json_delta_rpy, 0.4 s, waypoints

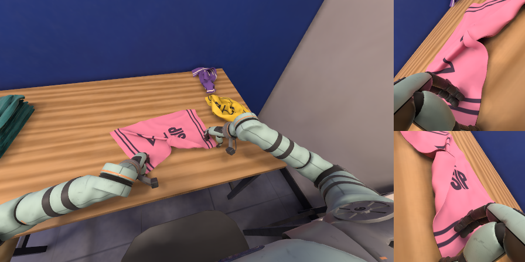R 432 -188 833, 0 0 -100, 82 57 0, 42, tips 13 12 105, 18 67 105, 3 67 105. L 381 94 832, 0 0 -100, -99 14 0, 41, tips 13 -13 105, 18 -67 105, 3 -67 105. Base. Head -15 45. Camera 146 -21 1339, 57 -18 -80, -26 -97 4

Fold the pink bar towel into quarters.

{"right": {"position": {"x": 4.3, "y": 2.6, "z": -0.5}, "rotation": {"roll": 0.0, "pitch": 0.1, "yaw": 0.0}, "grip": 0.34, "thumb": {"thumb_x": 1.0, "thumb_y": 13.3, "thumb_z": -1.4}, "index": {"index_x": 0.0, "index_y": -9.3, "index_z": -1.0}, "middle": {"middle_x": 0.0, "middle_y": -6.0, "middle_z": -0.1}}, "left": {"position": {"x": 5.6, "y": -0.2, "z": -1.4}, "rotation": {"roll": 0.0, "pitch": 0.2, "yaw": 0.0}, "grip": 0.31, "thumb": {"thumb_x": 1.1, "thumb_y": -14.2, "thumb_z": -2.4}, "index": {"index_x": 0.0, "index_y": 10.6, "index_z": -0.9}, "middle": {"middle_x": 0.0, "middle_y": 6.2, "middle_z": -1.1}}, "base": {"forward": -0.1, "left": 0.0, "turn_left": 0.0}, "head": {"pan": 0.1, "tilt": 0.0}}
